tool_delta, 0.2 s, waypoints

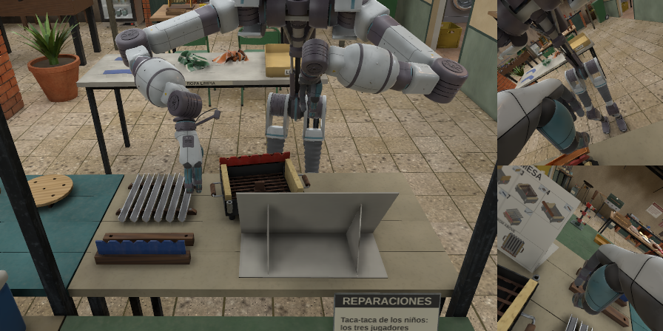R -179 729 1093, 0 100 -1, 6 -1 -100, 16, tips 21 39 153, 30 76 155, 5 76 155. L 205 604 1374, 2 100 -1, 12 -1 -99, 35, tips 21 -30 153, 30 -86 155, 5 -86 155. Base. Camera 892, -1 52 86, 100 2 0

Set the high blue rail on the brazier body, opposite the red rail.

R447542509500499503501t500499500i499500500m500500500 L500500500500500500499t500501500i500500500m500500500 B500500500
